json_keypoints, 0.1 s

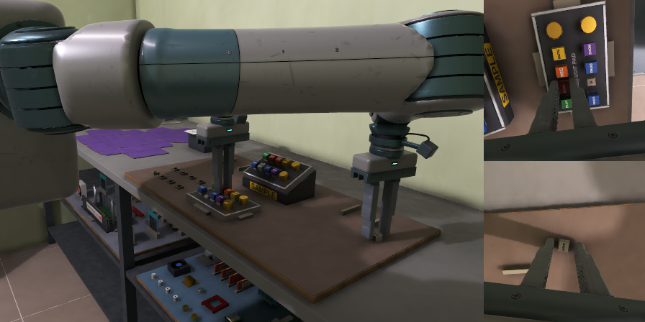R 644 -326 37, 0 0 -100, -98 21 0, 35. L 506 32 53, 1 0 -100, -100 0 -1, 18. Base. Camera -46 -742 397, 60 75 -28, 79 -61 3
{"right": {"points": [643.8, -326.1, 157.0, 670.9, -332.0, 37.1, 617.6, -320.4, 36.9]}, "left": {"points": [505.0, 32.0, 172.6, 487.2, 32.1, 52.5, 524.7, 32.1, 52.8]}, "base": [0.0, 0.0, 0.000]}

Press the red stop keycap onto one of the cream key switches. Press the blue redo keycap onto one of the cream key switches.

{"right": {"points": [644.7, -326.9, 149.8, 666.9, -331.7, 29.9, 623.4, -322.2, 29.7]}, "left": {"points": [505.4, 32.3, 165.9, 491.3, 32.2, 45.8, 520.1, 32.2, 45.9]}, "base": [0.0, 0.1, 0.000]}
